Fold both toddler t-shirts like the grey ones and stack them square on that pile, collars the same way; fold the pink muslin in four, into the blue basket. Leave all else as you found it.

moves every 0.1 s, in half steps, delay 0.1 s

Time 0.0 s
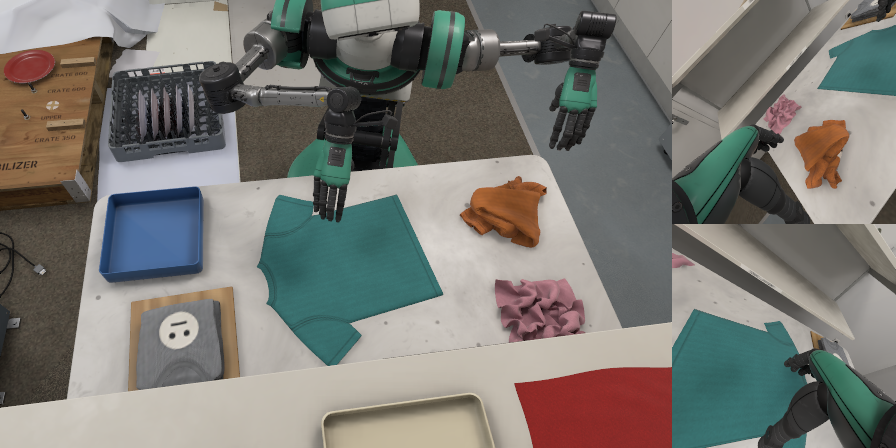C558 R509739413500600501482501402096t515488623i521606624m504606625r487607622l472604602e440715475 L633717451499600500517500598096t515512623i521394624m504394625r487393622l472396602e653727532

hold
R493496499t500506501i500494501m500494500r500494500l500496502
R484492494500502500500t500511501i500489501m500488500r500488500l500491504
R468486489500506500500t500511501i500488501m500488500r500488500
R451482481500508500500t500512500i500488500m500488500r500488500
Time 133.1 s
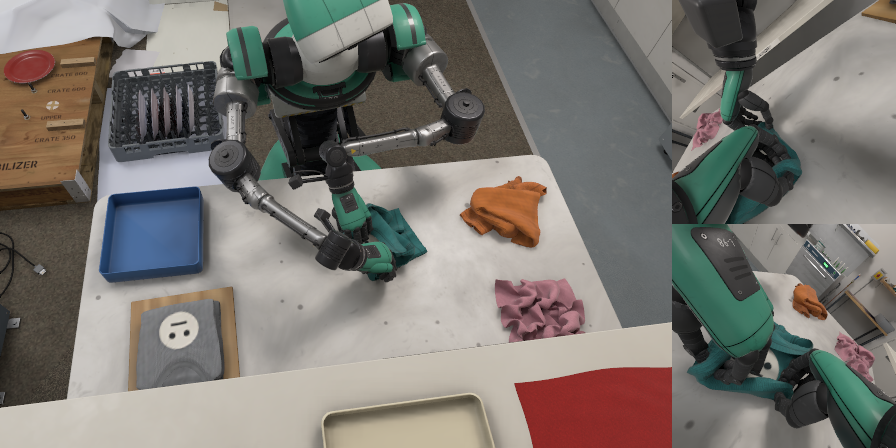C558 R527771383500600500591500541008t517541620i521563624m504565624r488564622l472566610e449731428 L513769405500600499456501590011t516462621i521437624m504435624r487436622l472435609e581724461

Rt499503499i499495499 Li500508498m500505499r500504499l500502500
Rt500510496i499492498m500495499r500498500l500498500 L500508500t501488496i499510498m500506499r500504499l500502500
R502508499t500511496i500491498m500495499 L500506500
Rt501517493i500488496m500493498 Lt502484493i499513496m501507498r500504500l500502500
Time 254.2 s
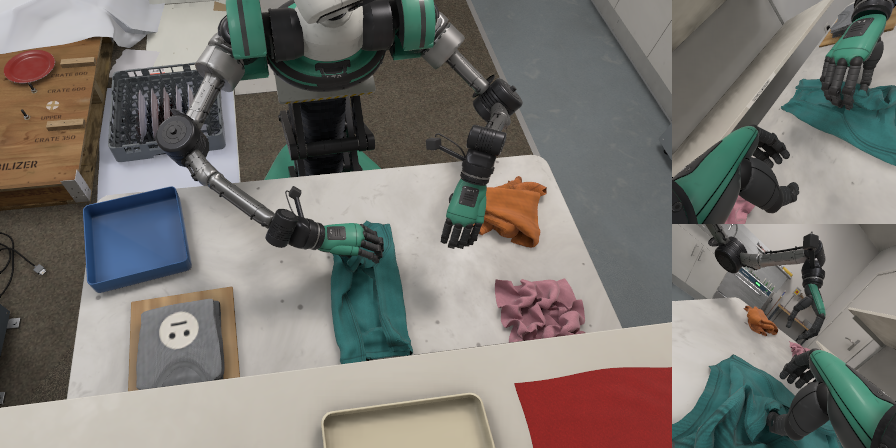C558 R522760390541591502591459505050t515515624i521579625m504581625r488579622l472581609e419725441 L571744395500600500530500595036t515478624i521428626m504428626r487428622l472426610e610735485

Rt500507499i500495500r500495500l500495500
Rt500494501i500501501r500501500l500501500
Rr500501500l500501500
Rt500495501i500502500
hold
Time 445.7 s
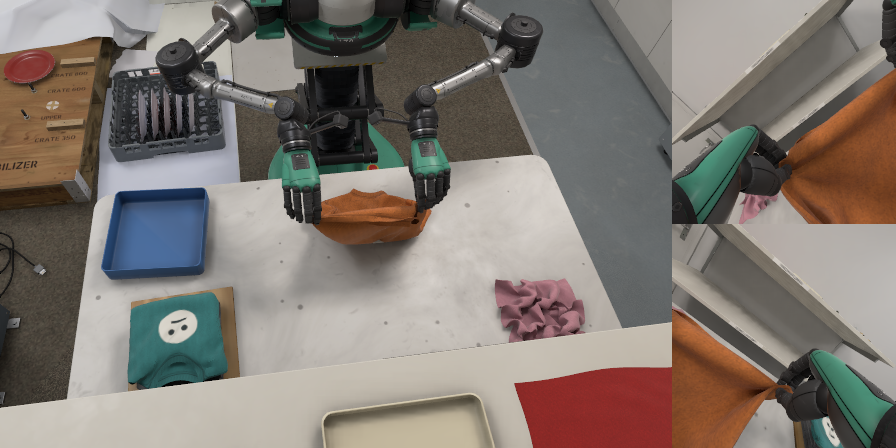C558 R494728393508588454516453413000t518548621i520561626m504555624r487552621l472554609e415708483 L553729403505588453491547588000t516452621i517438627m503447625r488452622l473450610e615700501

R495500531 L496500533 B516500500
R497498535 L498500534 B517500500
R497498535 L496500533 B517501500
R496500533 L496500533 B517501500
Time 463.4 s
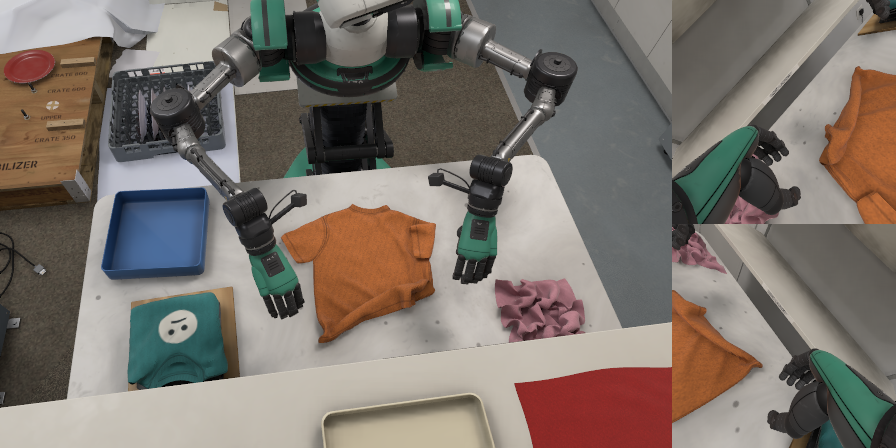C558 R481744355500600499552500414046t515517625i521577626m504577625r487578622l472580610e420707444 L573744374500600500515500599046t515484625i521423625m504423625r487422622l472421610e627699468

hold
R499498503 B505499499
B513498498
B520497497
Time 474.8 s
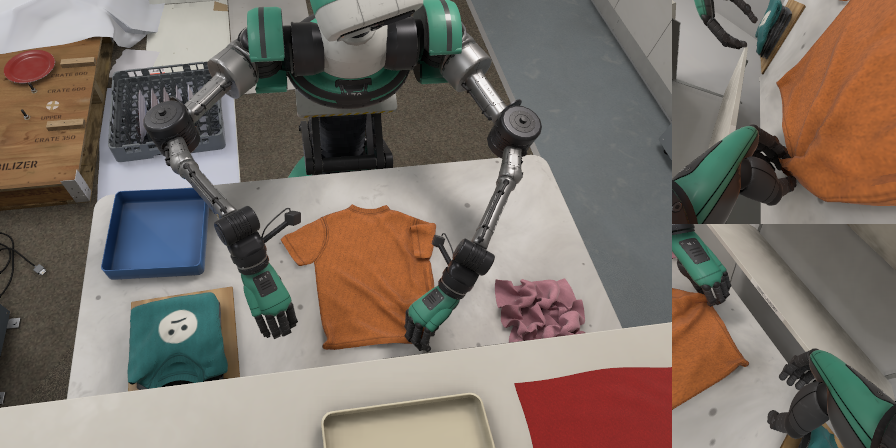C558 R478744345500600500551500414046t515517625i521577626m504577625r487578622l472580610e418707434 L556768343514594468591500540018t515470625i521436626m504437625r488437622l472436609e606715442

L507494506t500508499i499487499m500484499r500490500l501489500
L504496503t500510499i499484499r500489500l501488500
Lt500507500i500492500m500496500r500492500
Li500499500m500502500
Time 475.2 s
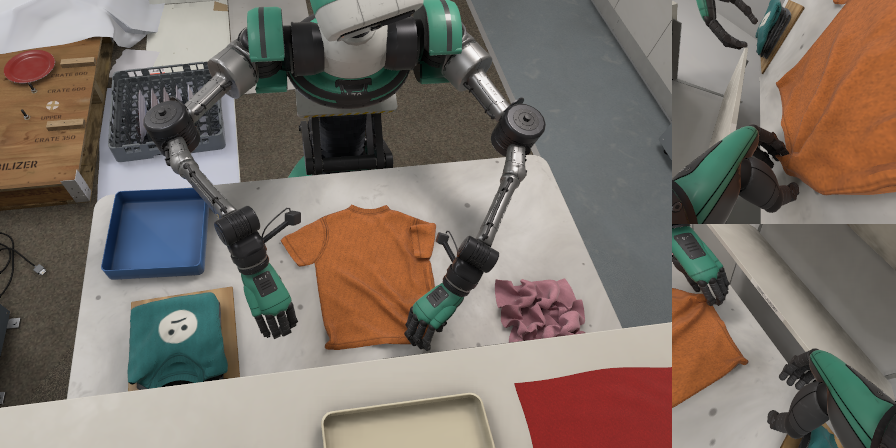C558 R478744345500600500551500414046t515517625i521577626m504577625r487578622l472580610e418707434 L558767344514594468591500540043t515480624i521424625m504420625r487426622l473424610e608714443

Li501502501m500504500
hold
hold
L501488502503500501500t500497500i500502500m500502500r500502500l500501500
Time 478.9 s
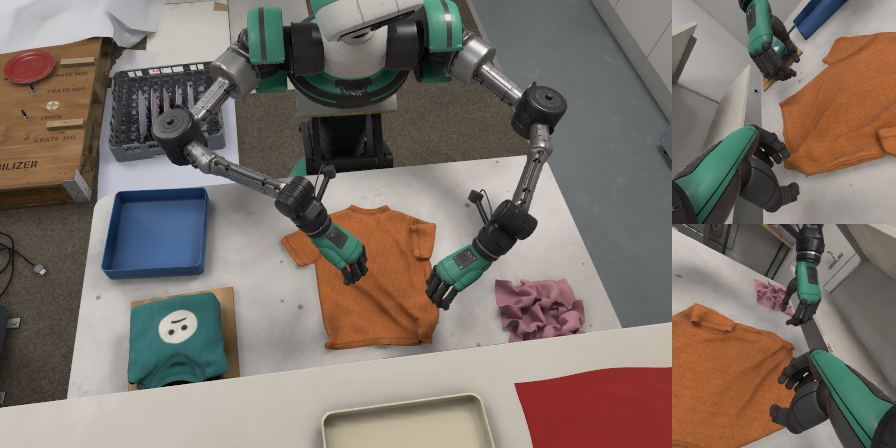C558 R513746375500600500589500455031t515524625i521570626m504570625r487570622l472572610e422711432 L566747359506598483594500535036t515479624i521428625m504427625r487427622l473425609e619707450

R559508545500474500500 L501500488495496498500
R559510545499474498500e528504484 L502502486495496498500
R561512544501474497500e529504486 L502502486496496497500
R561514544501474497500 L502500486496496497500
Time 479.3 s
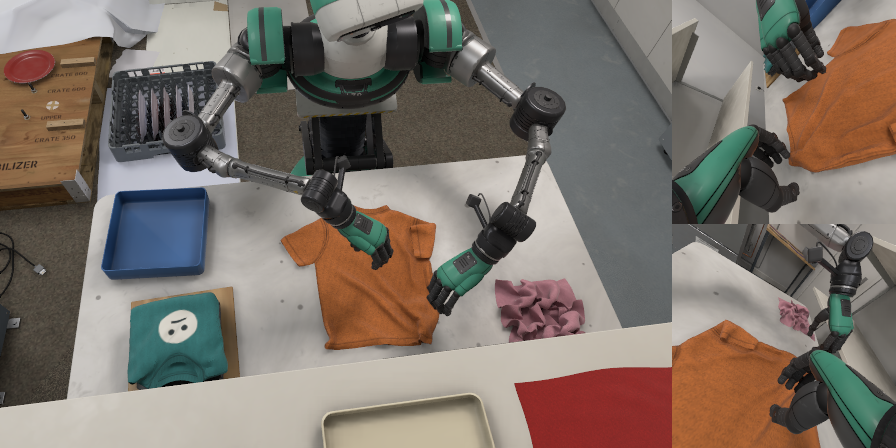C558 R526748384501600500596499473031t515524625i521570626m504570625r487570622l472572610e428712429 L567748356508598480593500537036t515479624i521428625m504427625r487427622l473425609e618708449

R561518544499474498500 L500500487495496498500
R559522541499474498500 L500502487495498498500
R557524537501474497500 L502502486495498498500
R555528532501476497500 L502500486495496498500
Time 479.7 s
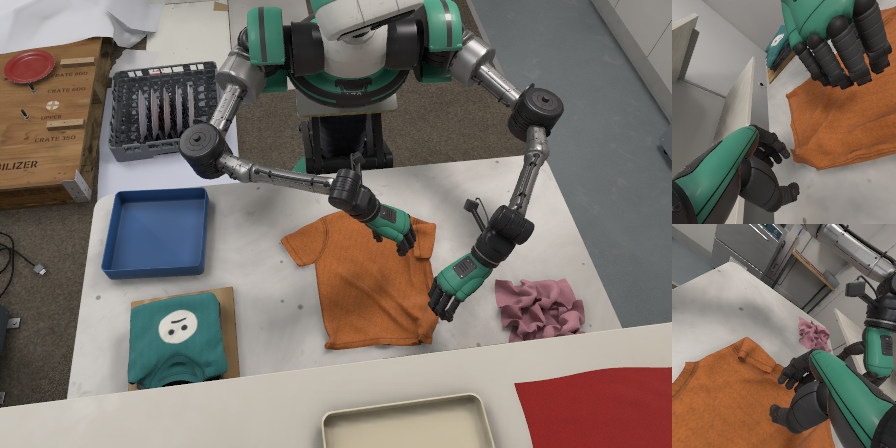C558 R539752394502600500600498493031t515524625i521570626m504570625r487570622l472572610e436715426 L567748353510597477592499539036t515479624i521428625m504427625r487427622l473425609e617707448

R551532529498478496500 L503500488496496500500
R543538521498484496500 L501500488496496500500e499494498
R535540517501490497500e525516497 L500502491
R524534509501494497500 L500500491497498499500
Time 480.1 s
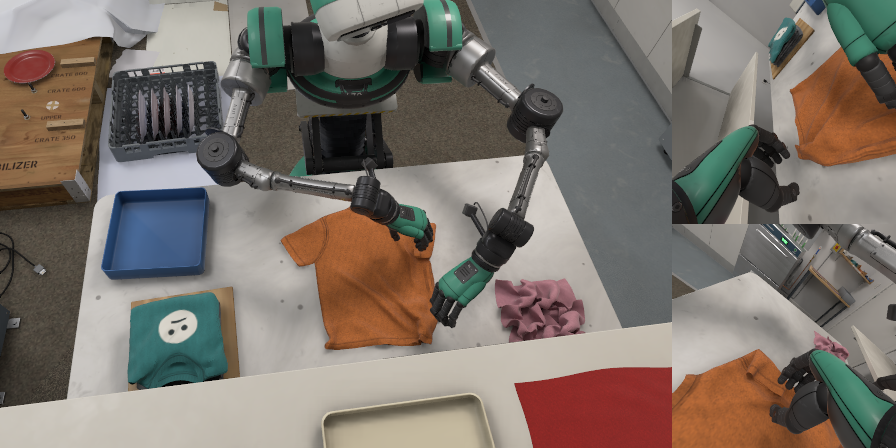C558 R549760400504600500600496507031t515524625i521570626m504570625r487570622l472572610e445720424 L568748350512596475591500542036t515479624i521428625m504427625r487427622l473425609e616707447

R514524507
R506512504
hold
L500498500
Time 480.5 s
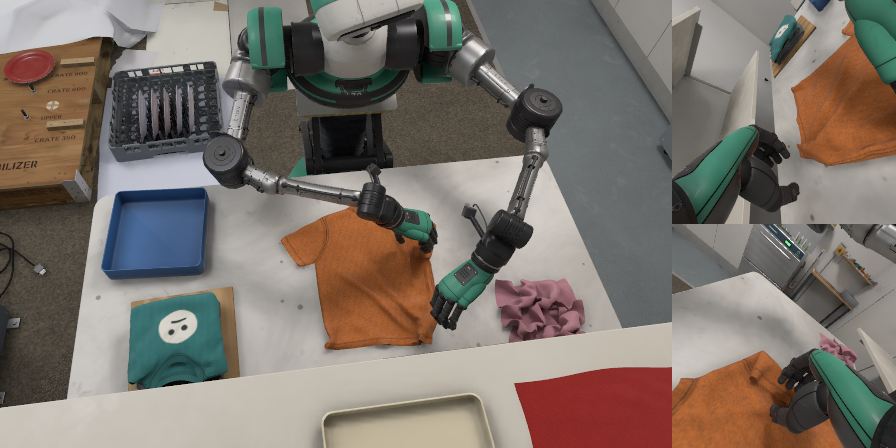C558 R552764401505600501599495509031t515524625i521570626m504570625r487570622l472572610e447722424 L568749349512596474591500542036t515479624i521428625m504427625r487427622l473425609e616707447

hold
R500502500
R500508500
R501516502498500501500
R503520501
R503520501501500502500
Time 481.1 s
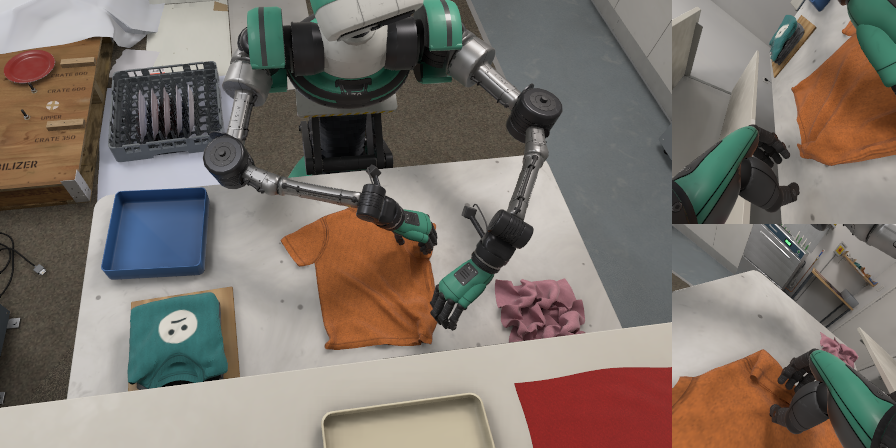C558 R552766401505600500599495509031t515524625i521570626m504570625r487570622l472572610e448723424 L568748349512596474591500542036t515479624i521428625m504427625r487427622l473425609e616707447

hold
hold
hold
hold
R500500500
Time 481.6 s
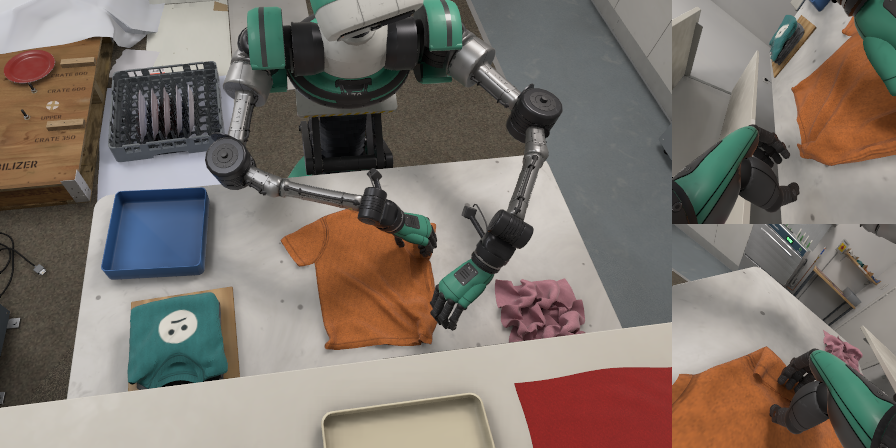C558 R553769401504600501600496509031t515524625i521570626m504570625r487570622l472572610e448724424 L568748349512596474591500542036t515479624i521428625m504427625r487427622l473425609e616707447

R500502500 L500500500
R500502500
R500502500
R500502500
R500504500
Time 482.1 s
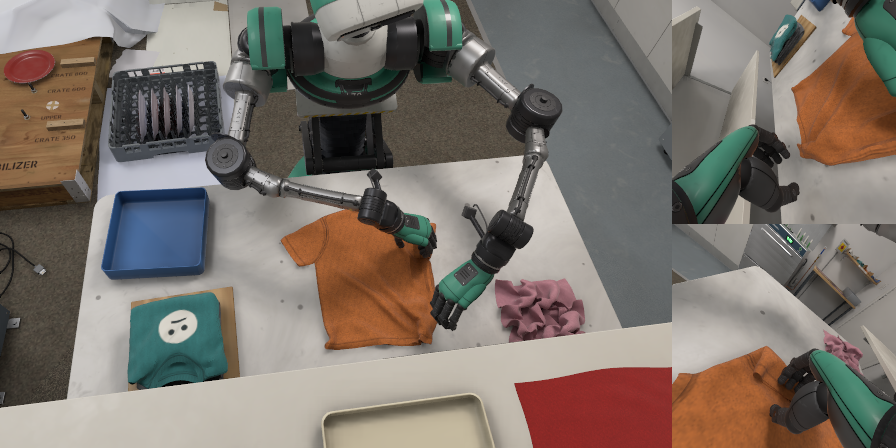C558 R553769401504600501600496509031t515524625i521570626m504570625r487570622l472572610e448724424 L568749349512596474591500542036t515479624i521428625m504427625r487427622l473425609e616707447

hold
R500502500
R500502500
R501504502
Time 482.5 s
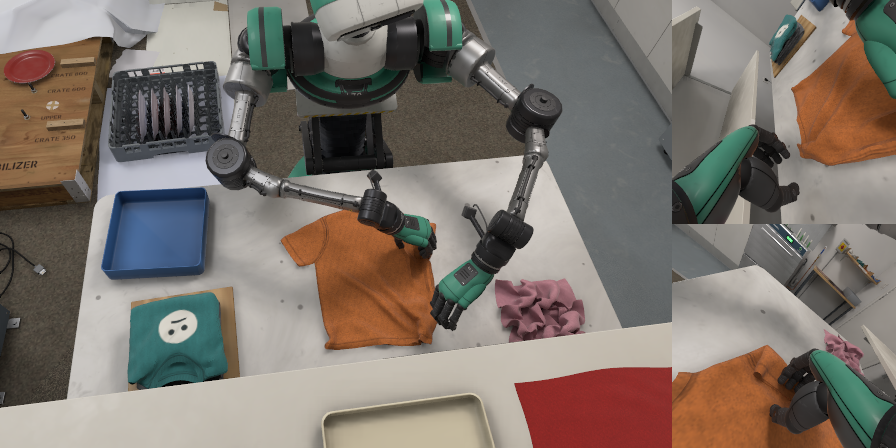C558 R553770401504600501600496509031t515524625i521570626m504570625r487570622l472572610e448724424 L568749349512596474591500542036t515479624i521428625m504427625r487427622l473425609e616707447

hold
R498502501
R498502501
R500504500
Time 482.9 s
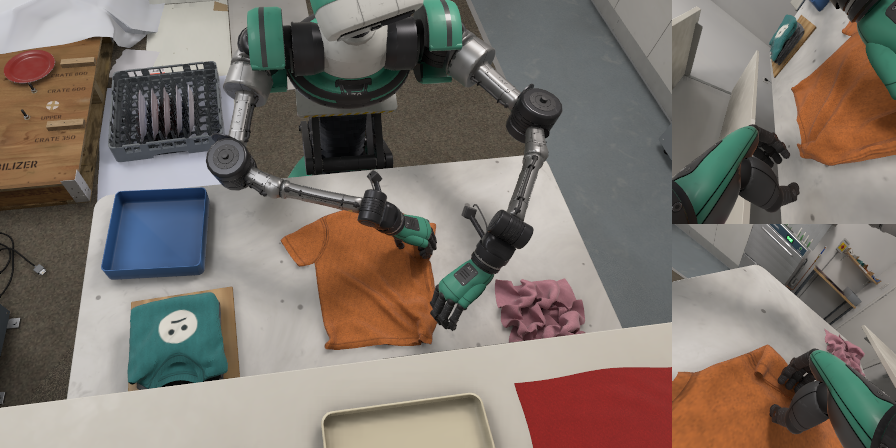C558 R553771401504600501600496509031t515524625i521570626m504570625r487570622l472572610e448724425 L568749349512596474591500542036t515479624i521428625m504427625r487427622l473425609e616707447

hold
R500500500
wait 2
Ri500499500
hold
Rm500499500
Rt500501500i500498500
Rt500504499r500494500l500494500
R503500501t501509498i500495499m500498499r500493500l500493500
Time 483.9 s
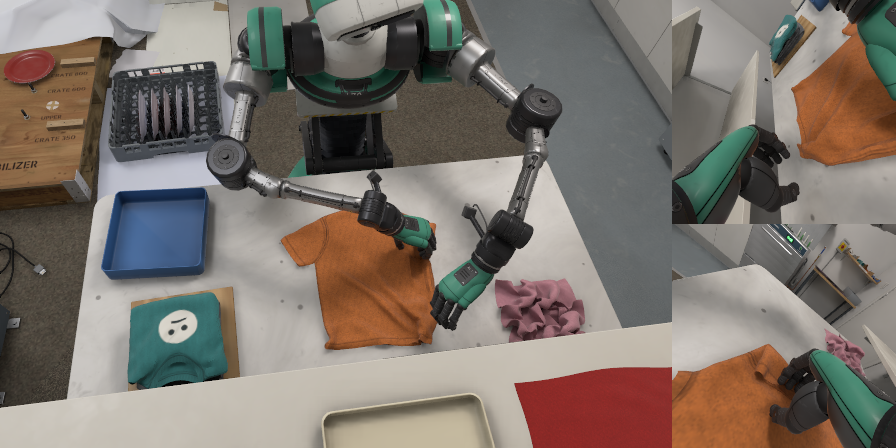C558 R553771401504600501600496509030t515524625i521569626m504569625r487570622l472572610e449725425 L568749349512596474591500542036t515479624i521428625m504427625r487427622l473425609e616707447

R504500500t501516496i500492498m500496499
R504500500t502522493i500488496m500494498
R505498502t502524491i499487496m500493498r500498500l500498500
Rt502518492i499489496m500494498r500498500l500497500
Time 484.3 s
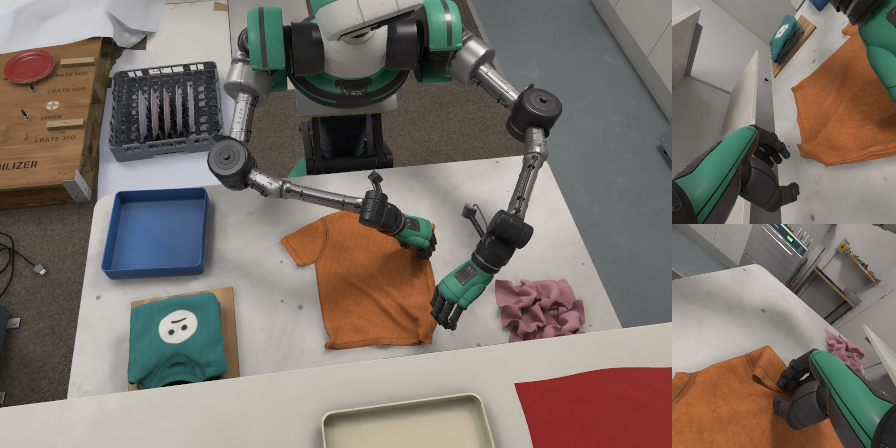C558 R553771401504600501600496509009t516539621i521561624m504565624r487563622l472565610e449725424 L568749349512596474591500542036t515479624i521428625m504427625r487427622l473425609e616707447

R504498500t502514494i499490497m500494499r500497500
R504500500i500488496r500497500l500497500
R505500502t502512495i500487496m501496499r500497500l500497500
Rt502513494i500486495m501495499r500496500l500496500
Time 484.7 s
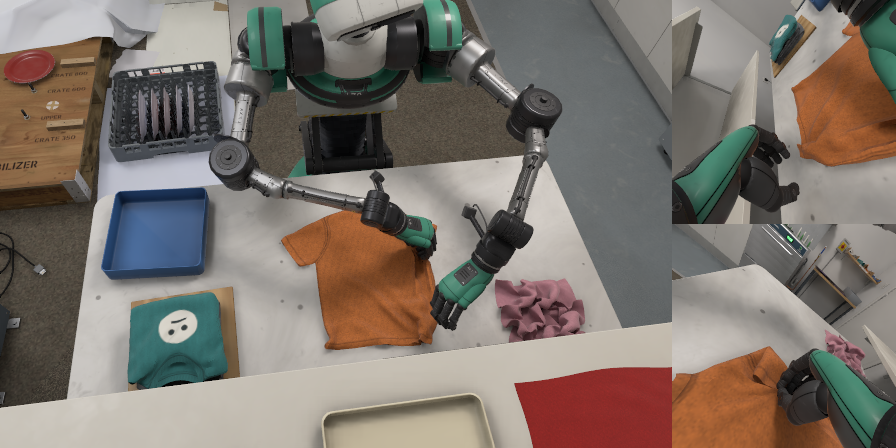C558 R554771401504600501600496509000t516548618i520559624m504560623r487561622l472562610e450725424 L568749349512596474591500542036t515479624i521428625m504427625r487427622l473425609e616707447

R504498500t502514493i499486495
R504498500t502515493i499485495m500495499r500497500l500497500
R504498500m500495498
R504500500t502516492i499484494m500494498r500498500l500498500
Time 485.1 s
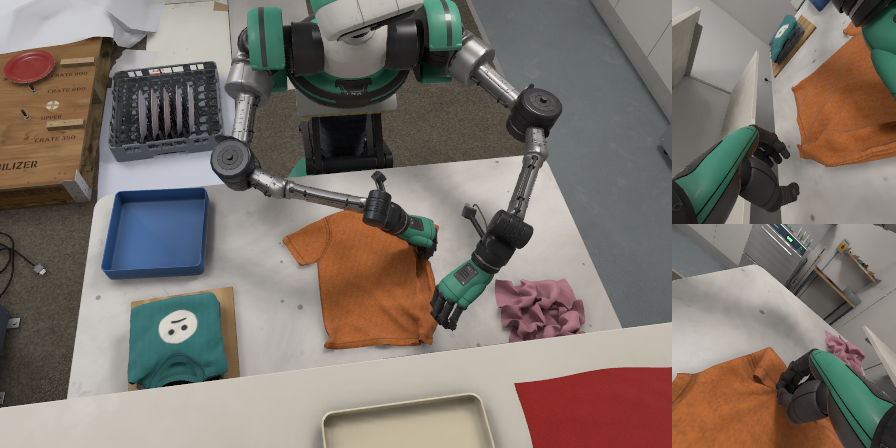C558 R555771401504600501600496509000t516548619i521558624m505557623r487557622l472558610e451725424 L568749349512596474591500542036t515479624i521428625m504427625r487427622l473425609e616707447

Rt503517491r500498500l500498500
R501500502t503518491i500484493r500498500
Rt503518491m500495498r500498500
Ri500483493l501499500
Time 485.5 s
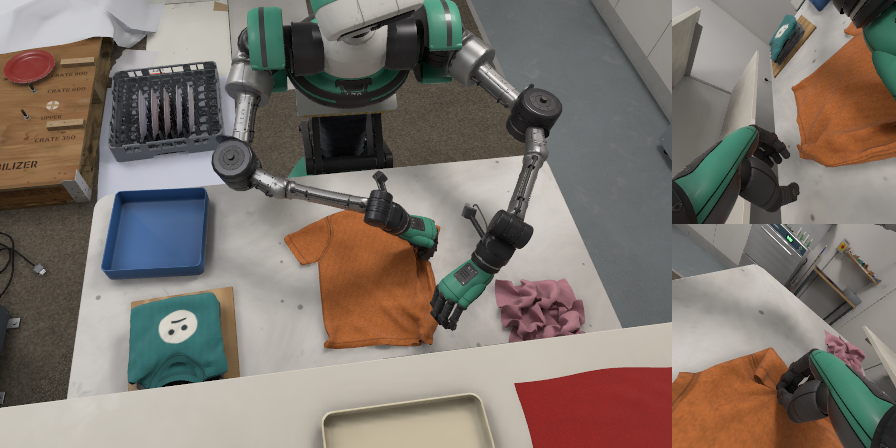C558 R556771401504600501600496509000t516548620i520558625m504556623r487554622l472556610e452725424 L568749349512596474591500542036t515479624i521428625m504427625r487427622l473425609e616707447

Rt502518490m500495498
Rr500499500l500499500
Rt502519490
Ri498483493
Rl500499500
R500498500i499482493m500495498r500499500
R498496501
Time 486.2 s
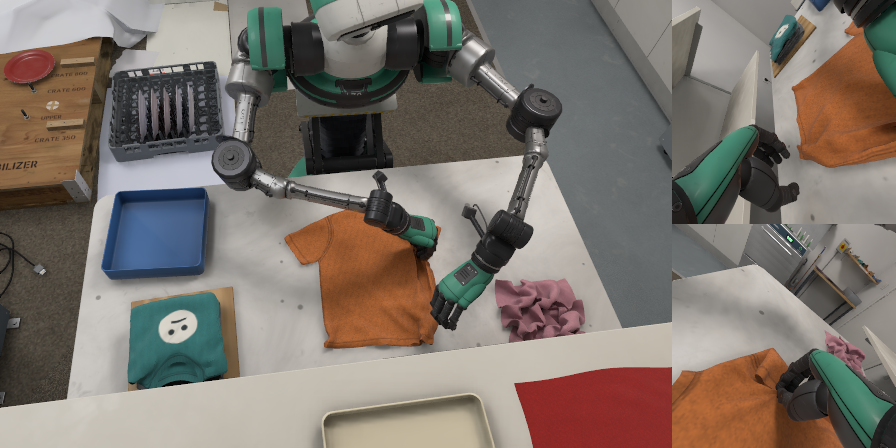C558 R556771401504600501600496509000t516548620i520557625m504554623r487552622l472554610e451725424 L568749349512596474591500542036t515479624i521428625m504427625r487427622l473425609e616707447

R498492501499500498500
R496488500r500499500l500499500
R496486500498500496500i496486494m501497499
R496484500
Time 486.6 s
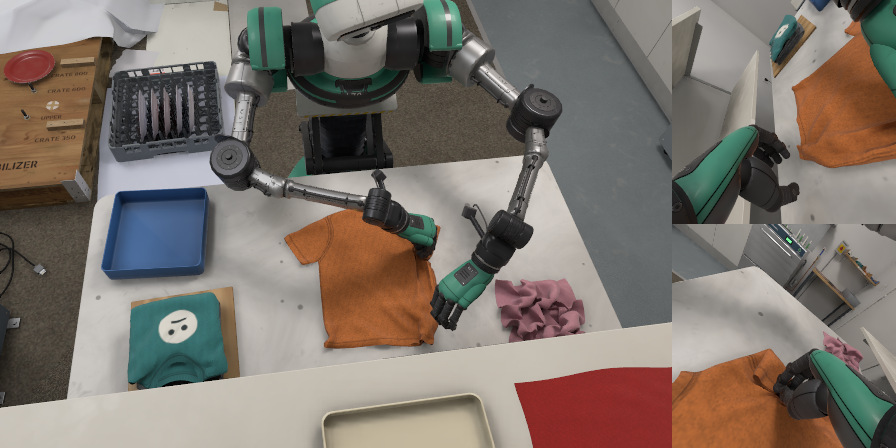C558 R555769401505600500599495509000t515553618i524553624m504552622r487551622l472553610e451724424 L568749349512596474591500542036t515479624i521428625m504427625r487427622l473425609e616707447

R496488500501500497500
R497490499t504515492i498484493
Rt501488506i500498500m500502503r500497500l500496500
Rt501491506i500496500m500500503r500496500
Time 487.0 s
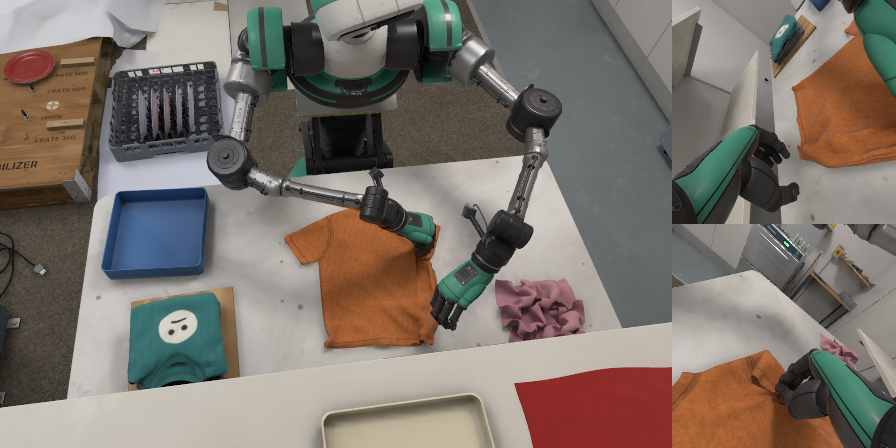C558 R555767401507600500599493509000t514553619i520555625m504552623r487551622l472553610e449724424 L568749349512596474591500542036t515479624i521428625m504427625r487427622l473425609e616707447

Ri501494500m500499502r500499500l500497500
Rt501494502i500495498m500502500r500502500l500503500
R501498502500504500500t501491502i499498498m500505500r500506500
R502494504501508502500t500483502i500503498m500511501r500509500l499511501
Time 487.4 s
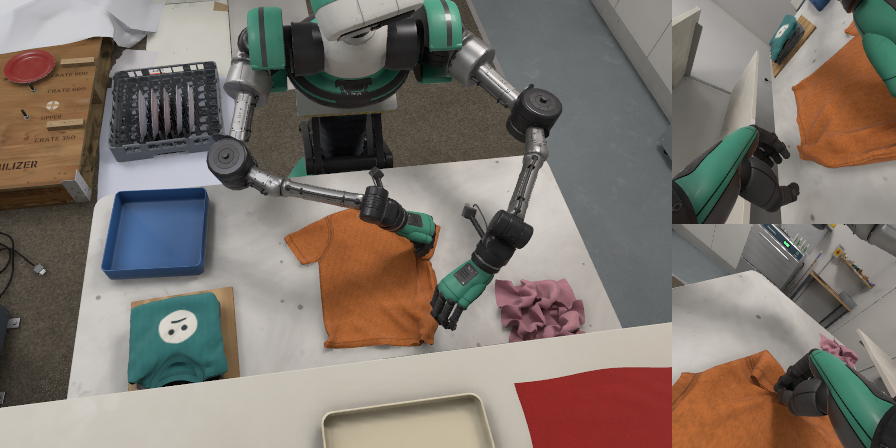C558 R555767401507600500599493508000t515550622i522556627m504551624r487550622l472551610e449724424 L568749349512596474591500542036t515479624i521428625m504427625r487427622l473425609e616707447

R501490506499516503500t500478503i499508499m499516502r500520501l500517500
R502488508500522504500t500479502i500513500m500513501r500515500
R502486510502528504500m500509500r501511500l501507499
R503486512502532504500l501506499
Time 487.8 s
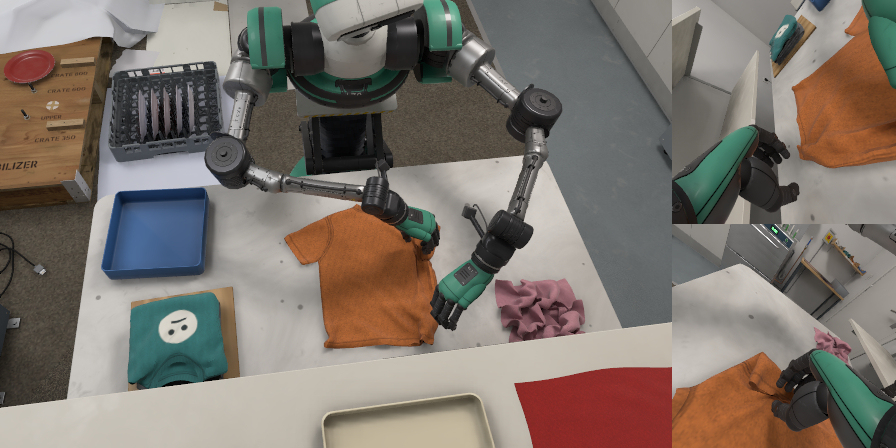C558 R555765402504600500600496495023t515528624i521565625m504566626r487567622l472567610e448722424 L568749349512596474591500542036t515479624i521428625m504427625r487427622l473425609e616707447

R503488512500534504500r500502500
R503492512501534506500
R504494514503534505500
R503496512501534502500
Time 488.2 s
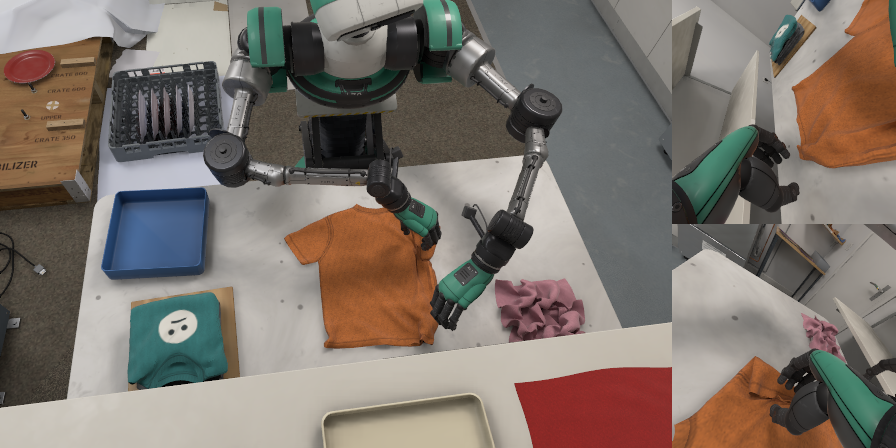C558 R555763404501600500595500470030t515524624i521569626m504569626r487570622l473572609e448720423 L568749349512596474591500542036t515479624i521428625m504427625r487427622l473425609e616707447

R503500512501536502500e507492497
R503500512501536502500
R503500512501534502500
R502500513501534502500
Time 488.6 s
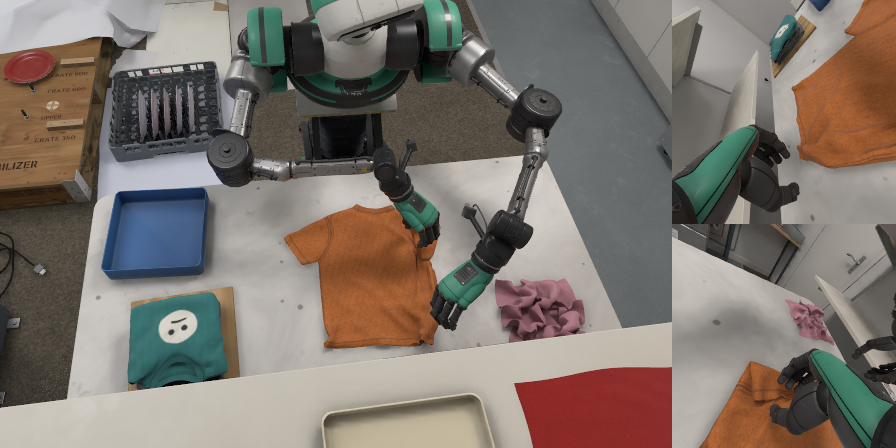C558 R556762407499600501584501446030t515524624i521569626m504569626r487570622l473572609e450718423 L568749349512596474591500542036t515479624i521428625m504427625r487427622l473425609e616707447

R502500513501534502500
R503500512501534502500
R503500512503534501500
R502500513503534501500
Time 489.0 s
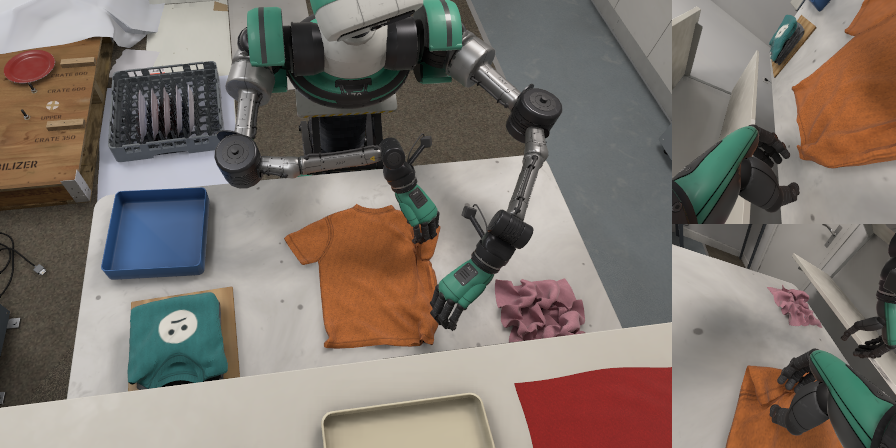C558 R557763409499600502567503426030t515524624i521569626m504569626r487570622l473572609e454719422 L568749349512596474591500542036t515479624i521428625m504427625r487427622l473425609e616707447

R502500513501534502500e528496498
R502502513501534502500e530494497
R502502513501532502500
R502502510501528502500
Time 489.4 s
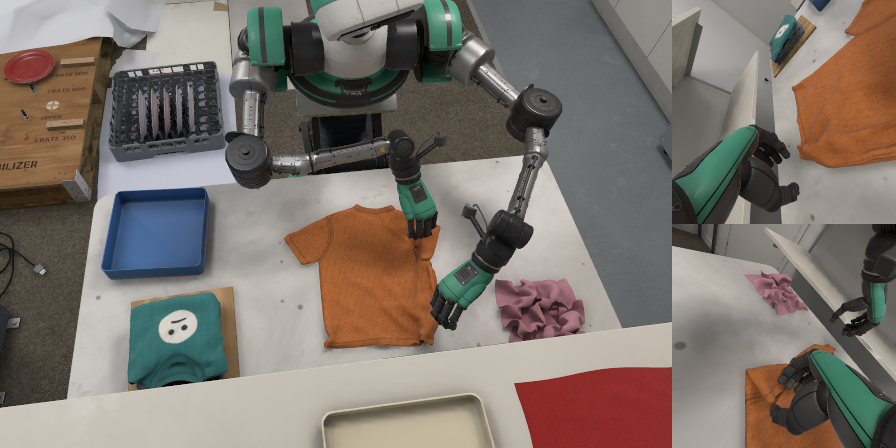C558 R557763412499600504546504411030t515524624i521569626m504569626r487570622l473572609e460719422 L568749349512596474591500542036t515479624i521428625m504427625r487427622l473425609e616707447

R501500506501520502500
R501500506501514502500
hold
R501498502500502500500
